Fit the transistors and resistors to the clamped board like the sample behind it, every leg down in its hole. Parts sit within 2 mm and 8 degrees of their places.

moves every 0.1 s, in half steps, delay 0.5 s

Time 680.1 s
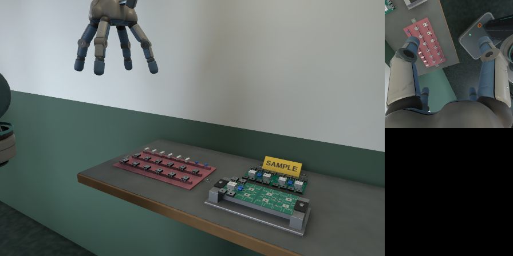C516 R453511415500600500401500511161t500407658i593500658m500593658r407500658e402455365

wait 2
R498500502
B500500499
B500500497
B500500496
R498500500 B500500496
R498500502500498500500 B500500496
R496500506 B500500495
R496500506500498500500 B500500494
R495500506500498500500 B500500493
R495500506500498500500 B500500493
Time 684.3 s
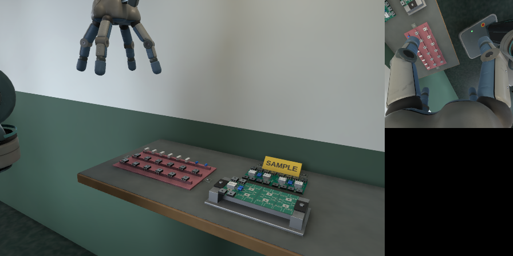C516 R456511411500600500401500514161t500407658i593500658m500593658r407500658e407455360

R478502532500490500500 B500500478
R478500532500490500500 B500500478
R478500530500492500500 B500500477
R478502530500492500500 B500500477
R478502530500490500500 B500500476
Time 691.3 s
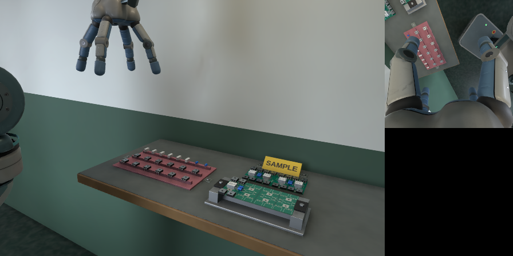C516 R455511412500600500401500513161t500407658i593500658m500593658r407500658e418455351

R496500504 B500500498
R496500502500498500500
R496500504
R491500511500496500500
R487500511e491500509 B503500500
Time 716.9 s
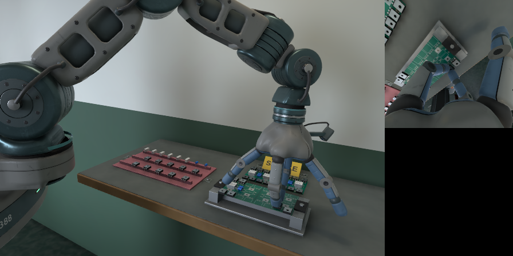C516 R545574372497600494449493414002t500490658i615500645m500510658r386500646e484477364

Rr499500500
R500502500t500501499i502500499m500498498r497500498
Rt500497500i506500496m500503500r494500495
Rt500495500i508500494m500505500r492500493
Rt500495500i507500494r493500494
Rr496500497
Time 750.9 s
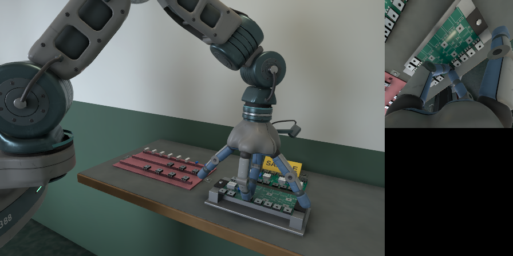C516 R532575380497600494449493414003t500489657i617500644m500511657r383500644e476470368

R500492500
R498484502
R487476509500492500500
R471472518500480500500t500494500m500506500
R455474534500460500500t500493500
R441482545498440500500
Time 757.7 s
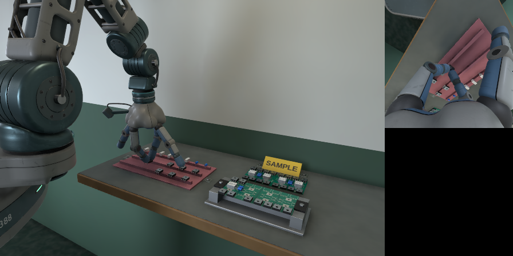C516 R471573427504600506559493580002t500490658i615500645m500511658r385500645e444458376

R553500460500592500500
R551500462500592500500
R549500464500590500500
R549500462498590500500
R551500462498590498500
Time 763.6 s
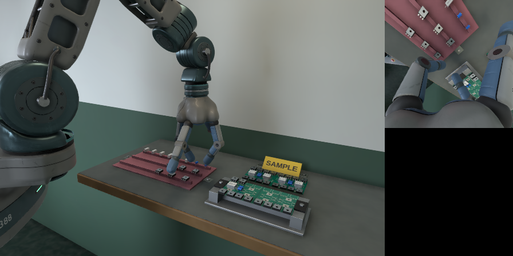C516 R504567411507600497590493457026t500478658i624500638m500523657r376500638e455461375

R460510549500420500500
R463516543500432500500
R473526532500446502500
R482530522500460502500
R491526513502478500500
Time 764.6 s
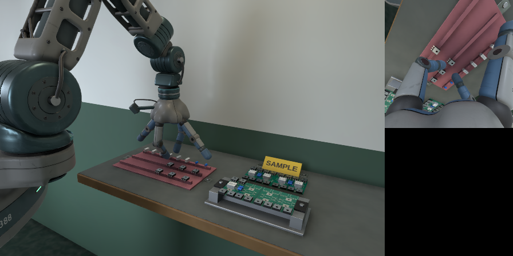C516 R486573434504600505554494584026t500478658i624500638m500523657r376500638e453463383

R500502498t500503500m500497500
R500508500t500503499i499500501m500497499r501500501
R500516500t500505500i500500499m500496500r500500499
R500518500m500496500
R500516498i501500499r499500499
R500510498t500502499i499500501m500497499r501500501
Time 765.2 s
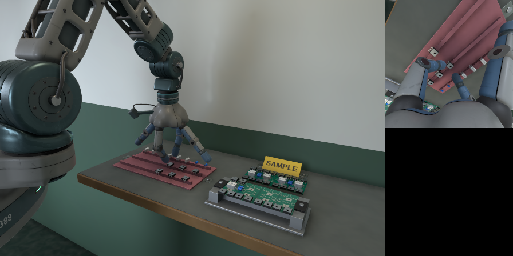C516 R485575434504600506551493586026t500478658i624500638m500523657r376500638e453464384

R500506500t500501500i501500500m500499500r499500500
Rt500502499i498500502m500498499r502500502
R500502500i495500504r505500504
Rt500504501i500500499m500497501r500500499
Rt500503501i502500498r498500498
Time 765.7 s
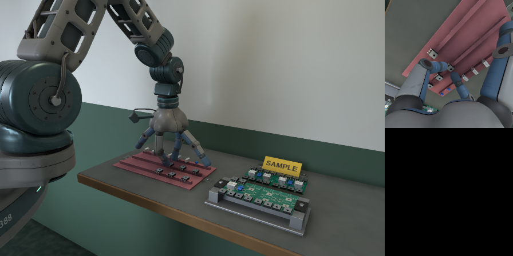C516 R485579434504600506551493586016t500483658i624500638m500518657r376500638e454465386

Rt500504500m500497501
Rt500506499m500495500
Rt500505500m500495500
Rt500505500m500494499
Rt500499500m500494500
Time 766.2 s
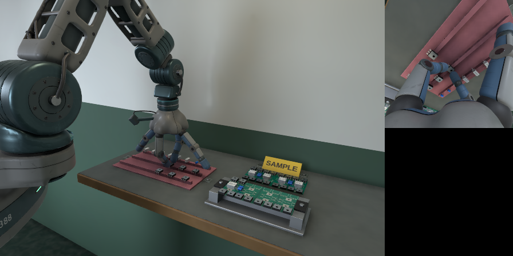C516 R485580434504600506551493586011t500486657i621500641m500515656r379500641e454466386

Rt500503498i499500501m500497498r501500501
Ri497500503m500496497r503500503
Rt500505498i496500504r504500504
Ri495500505r505500505
Ri495500504r505500504
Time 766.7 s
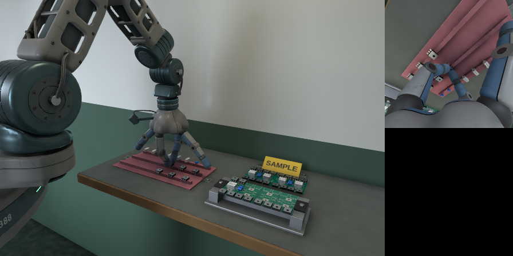C516 R485580434504600506551493586002t500491658i624500638m500511658r376500638e454465386

R500502500i498500502r502500502
hold
Ri498500501r502500501
R500500500i499500500r501500500
hold
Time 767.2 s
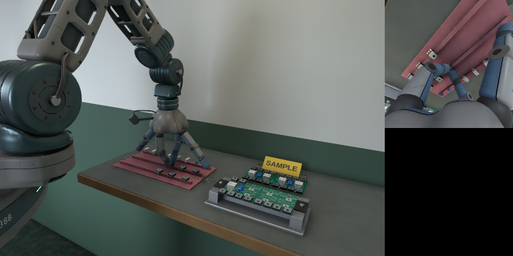C516 R485580434504600506551493586002t500491658i621500641m500511658r379500641e454465386

R500496500i498500502r502500502
R500490500
R502480500
R508468495i500500499r500500499
R517458487i503500497r497500497
R536458475
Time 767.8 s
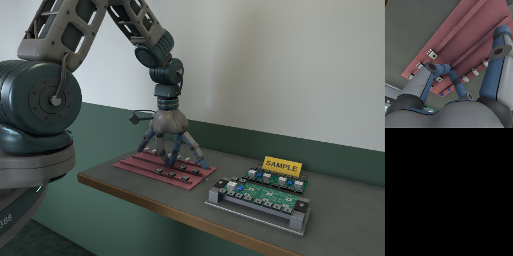C516 R485579434504600506551493586002t500491658i617500644m500512658r383500644e454465386

R555464463
R572478450
R582488443
R586496441
R588500441
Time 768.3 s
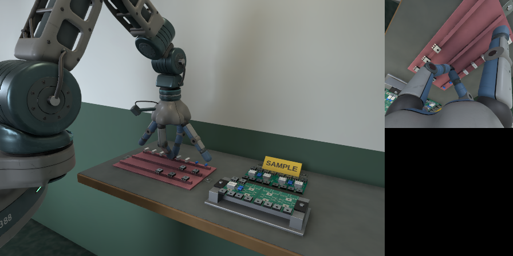C516 R488572432504600506551493586002t500491658i617500644m500512658r383500644e453463382

R588500441
R588500441
R586500441
R585500439
R586500441
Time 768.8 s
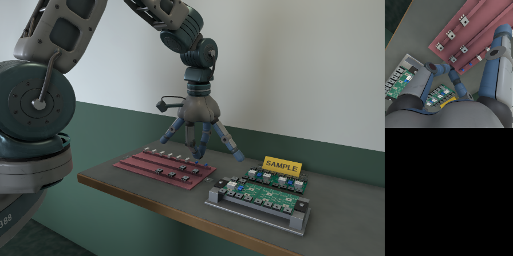C516 R508567418503600506551493586002t500491658i619500643m500512658r382500643e460464374

R588500441
R586500441
R584502443
R574504448
R563506457
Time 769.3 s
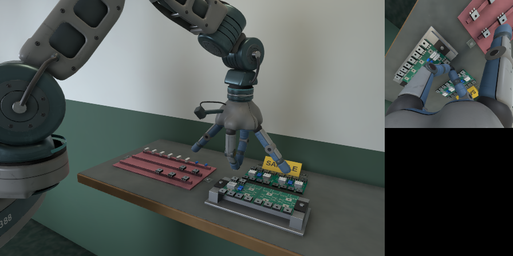C516 R531567402503600506551493586002t500491658i619500643m500512658r382500643e472469367

R549510466
R536514475
R521516488
R508514497
R500508500
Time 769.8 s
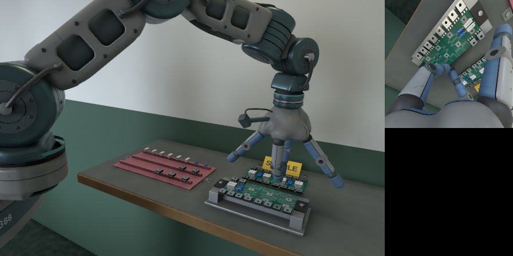C516 R553568387503600506551494586002t500491658i619500643m500512658r382500643e485479362

hold
hold
hold
R500504500
R500510498
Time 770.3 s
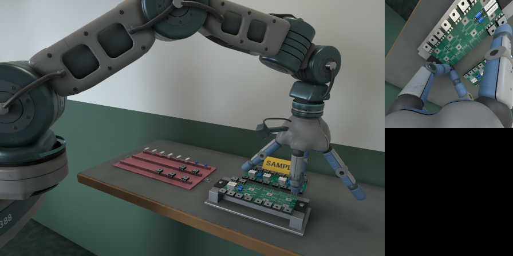C516 R559571383503600506551493586002t500491658i619500643m500512658r382500643e491486360

R500510498
R500508500
R500506500
R500506500
hold
hold
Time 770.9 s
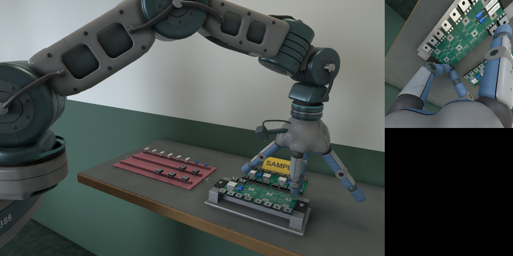C516 R559573383504600506551493586002t500491658i619500643m500512658r382500643e491486360

hold
R500500500
R500502500m500495498
Rt500501499i501500499m500497499r498500499
R500502500t500496499i504500497m500501499r496500496
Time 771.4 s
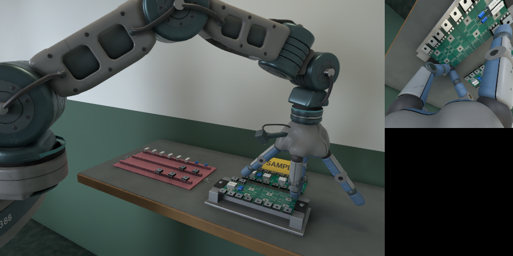C516 R559574383504600506551493586002t500491658i619500643m500512658r382500643e491487360

Rt500493500i505500495m500504500r495500495
Rt500493500
Rm500503500
hold
hold
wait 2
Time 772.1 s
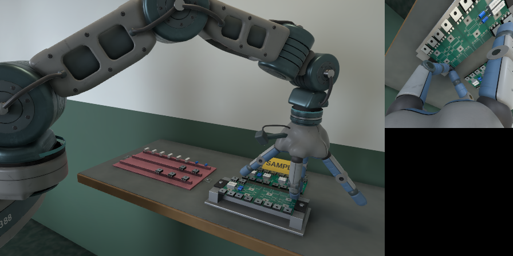C516 R559575383504600506551493586008t500487657i622500640m500514658r378500640e491487360

R500498500
R500492500
R498484500
R486476505
R473472512t500494500m500507500
R454474524
R436482531t500495500
R419490539
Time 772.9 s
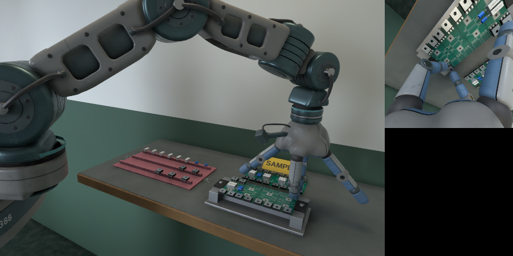C516 R559574383504600506551493586013t500484657i624500639m500516657r376500639e491487360

R407494544
R404498548
R404500548
R405500546e448470504
R405498546
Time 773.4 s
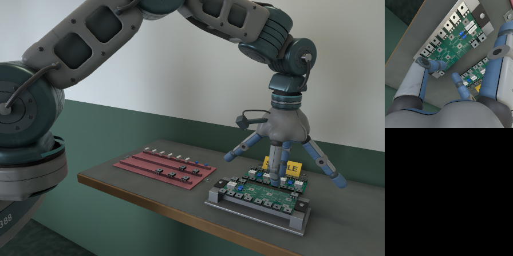C516 R548568388504600506551493585025t500478657i624500639m500522657r376500639e484478361

R405498544
R403500546
R403500546
R405500546
R405502546
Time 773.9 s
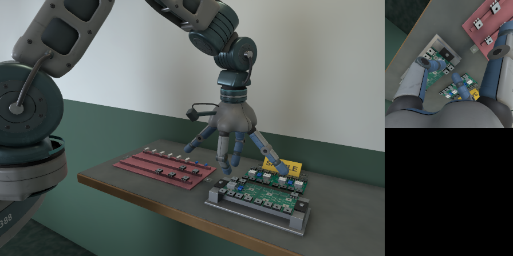C516 R522567401504600506551493585026t500478657i624500638m500522657r376500639e468466364

R409504545
R419510539
R434518531
R454526522
R471530514
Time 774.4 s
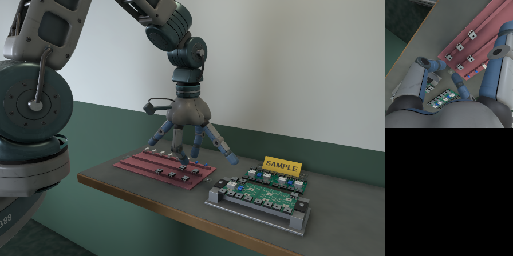C516 R497567413504600506551493585026t500478657i624500638m500522657r376500639e455460367

R487526507
R496518502
hold
R500502500
hold
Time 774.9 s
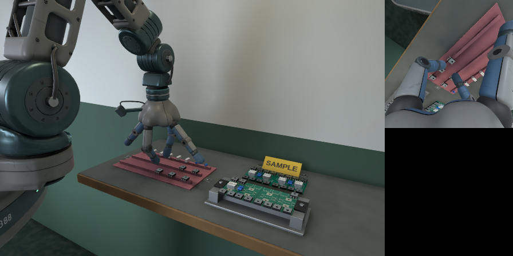C516 R479572422504600506551493585026t500478657i624500638m500522657r376500639e448459372

hold
R500508500t500501500m500497499
R500516500t500502499i498500502m500496498r502500502
R500520498t500504500i500500499m500495500r500500499
R500516498
R500510500t500503501
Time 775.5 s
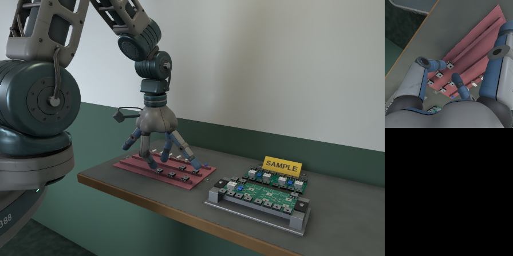C516 R478575422504600506551493586026t500478657i624500638m500522657r376500639e449460375

R500506500t500502499i499500500m500497499r501500500
R500504500t500502499i498500502m500497499r502500502
Ri499500500m500498499r501500500
Rt500501500i497500502m500498499r503500502
Rt500503501i502500499m500498501r498500499
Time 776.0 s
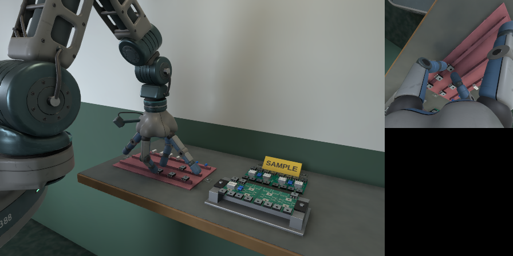C516 R478579422504600506551493586018t500481657i623500639m500518657r377500639e450461377

Rm500498501
Rt500504500m500498501
Rt500505500m500496500
Rt500505500m500496500
Rt500504500m500496500
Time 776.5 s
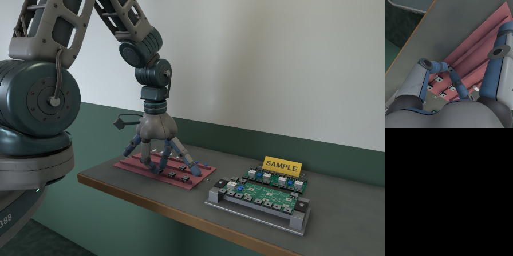C516 R478580422504600506551493586013t500484656i622500640m500515656r378500640e450461378

Rt500499500m500495500
Rt500502499m500498499
Rt500503498i498500502m500497498r502500502
Ri496500503r504500503
Ri496500504r504500504
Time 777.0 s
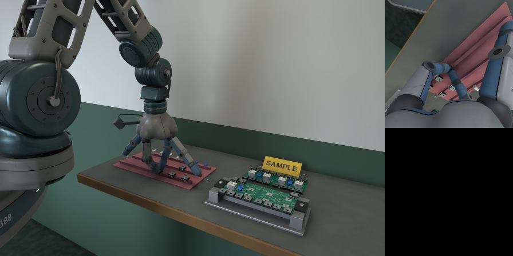C516 R478580422504600506551493586003t500489658i624500638m500511657r376500638e450461377

Ri496500503r504500503
Ri495500504r505500504
hold
Ri496500503r504500503
R500500500
R500498500
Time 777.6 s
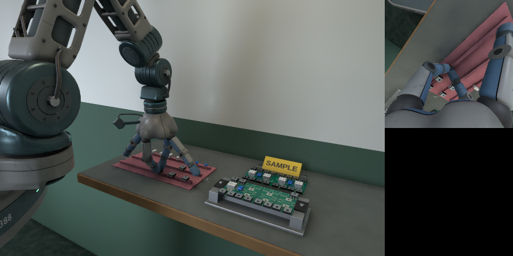C516 R478580422504600506551493586002t500490657i621500641m500511657r379500641e450461377

R502496500
R502488500
R502480498
R510466495
R521458490
R544458478
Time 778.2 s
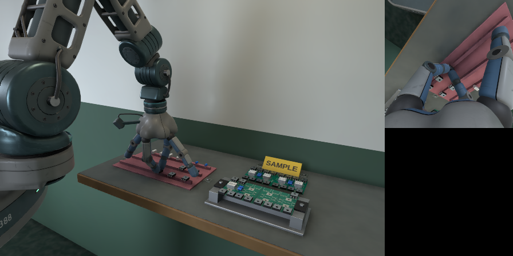C516 R478579422504600506551493586002t500490657i615500645m500511657r385500645e450461377

R566466469
R585478461
R597490454
R602496452
R602498452
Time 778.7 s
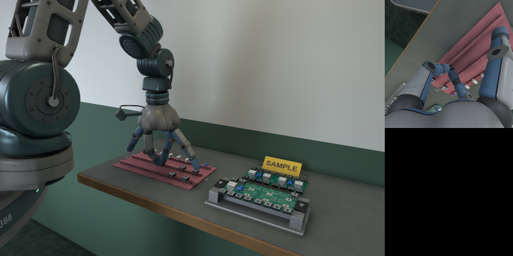C516 R480573421504600506551493586002t500490657i615500646m500511658r385500646e449459373

R602500452
R600502452
R600500452
R602500452
R601500454
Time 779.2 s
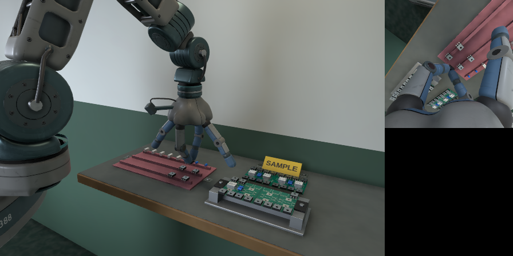C516 R503567411503600506551493586002t500490657i615500646m500511658r385500646e457461367

R597502454
R587504459
R575506464
R558510473
R543514481
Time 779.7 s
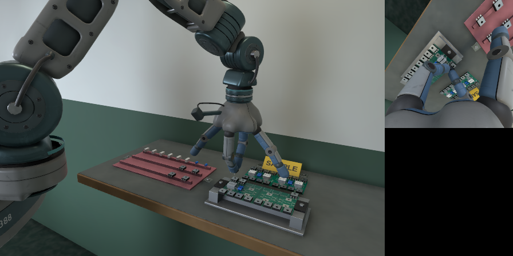C516 R530567398503600506551494586002t500490657i615500646m500511658r385500646e472468364

R523516490
R510514497
R502508500
hold
hold
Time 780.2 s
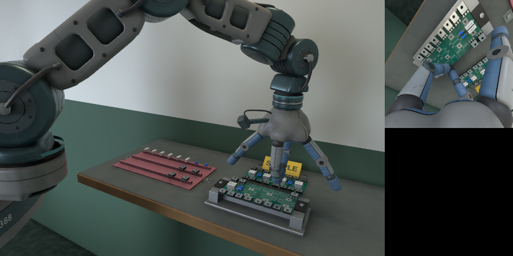C516 R552569387503600506551494586002t500490657i615500646m500511658r385500646e485480361

hold
R500504500
R500510500
R500510500
R500508500
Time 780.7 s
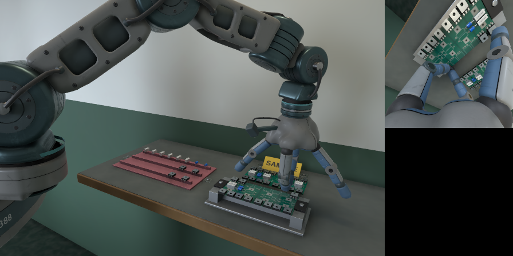C516 R555572386503600506551493586002t500490657i615500646m500511658r385500646e488483361

R500506500
R500506500
hold
hold
hold
R500502500
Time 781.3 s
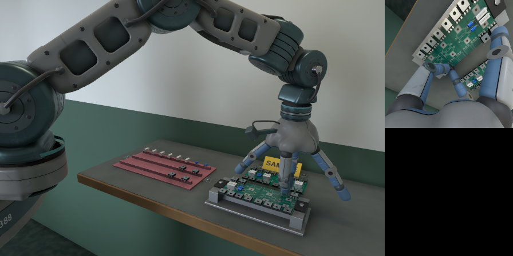C516 R555573386504600506551493586002t500490657i615500646m500511658r385500646e488483361

hold
R500502500t500501500i502500498m500499499r498500498
Rt500497500i506500495m500502500r494500495
Rt500494500i509500493m500505500r491500493
Ri506500495r494500495
Ri504500496r496500496
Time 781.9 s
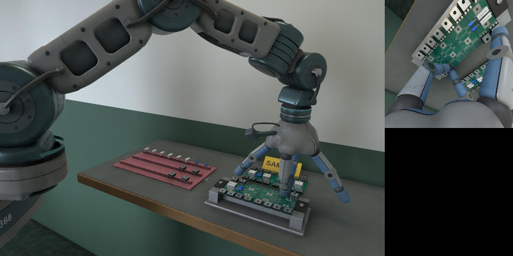C516 R555575386504600506551493586002t500490657i615500646m500511658r385500646e488484361

hold
hold
Ri501500500r499500500
R498492500i500500501r500500501
R496484500i500500501r500500501
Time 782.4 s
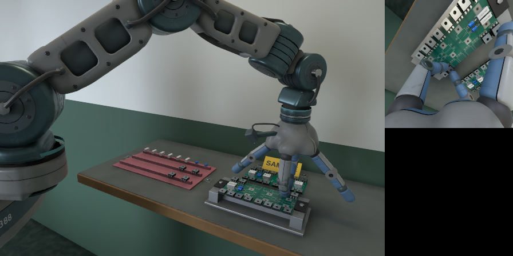C516 R555575386504600506551493586011t500485657i622500639m500515657r378500639e489484361

R487476509
R473470518t500494500m500506500
R455472534t500493500m500507500
R435482545
R420492557
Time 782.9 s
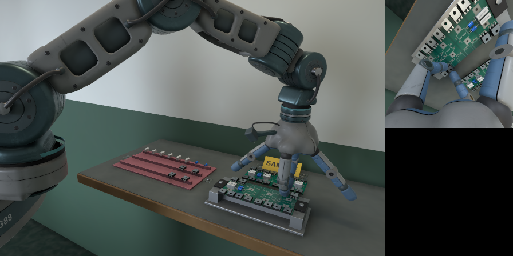C516 R555574386504600506551493586013t500484657i624500638m500516658r376500638e488483361

R411496563m500501500
R405498566
R405498566
R407498566
R407500566
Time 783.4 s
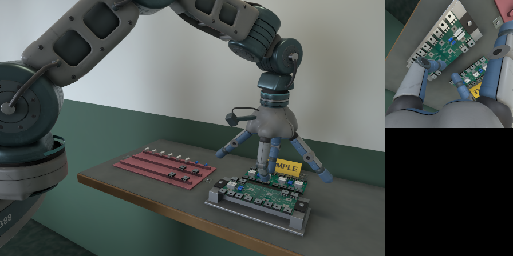C516 R543568394504600506551493585026t500478657i624500638m500522658r376500638e481476363

R407502566
R409504566
R420508557
R433516545
R453526534e491506519
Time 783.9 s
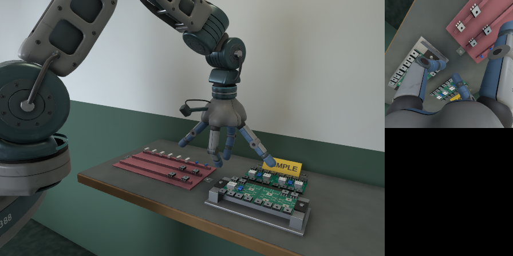C516 R518567412504600506551493585026t500477657i624500638m500523658r376500638e467466370

R470532523
R487526509
R496518502
R500510500
hold
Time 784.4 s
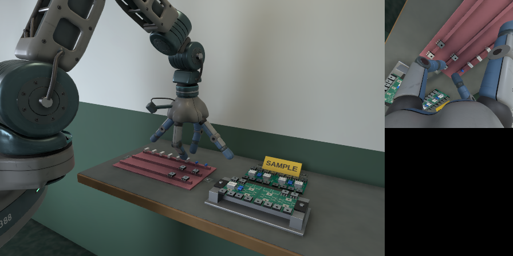C516 R497570427504600506551493586026t500477657i624500638m500523658r376500638e457463378

hold
hold
R500508498t500502500m500497499
R500516500t500502499i498500502m500496498r502500502
R498518500t500505500i500500499m500495500r500500499
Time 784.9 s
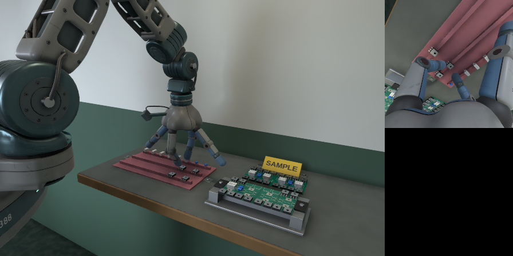C516 R495575429504600506551493586026t500477657i624500638m500523658r376500638e457465381

R500516500
R500512500t500504501m500497501
R500506500t500502499i499500500m500497499r501500500
R500502500t500501500i500500499m500499500r500500499
hold
Rt500504501i501500499m500496501r499500499
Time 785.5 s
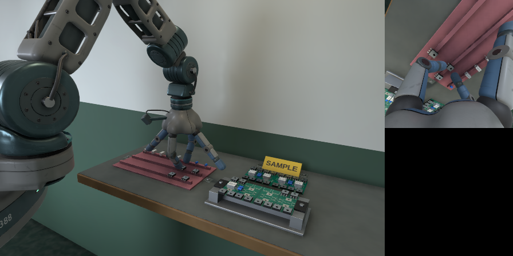C516 R494578429503600506551493586019t500481657i623500639m500519657r377500639e458466382

hold
Rt500505500m500495500
Rt500506500m500494500
Rt500506499m500494499
Rt500506499m500494499
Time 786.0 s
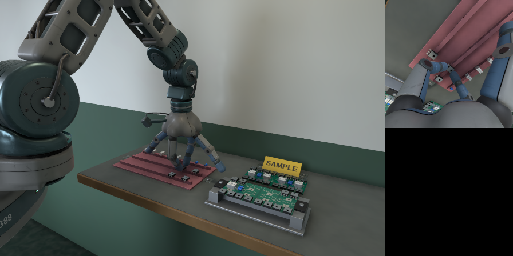C516 R495580429504600506551493586014t500483657i623500638m500516657r377500638e459467383

Rt500503498i499500501m500496498r501500501
Ri498500502r502500502
Ri497500503m500496497r503500503
Ri497500503r503500503
Ri496500504r504500504
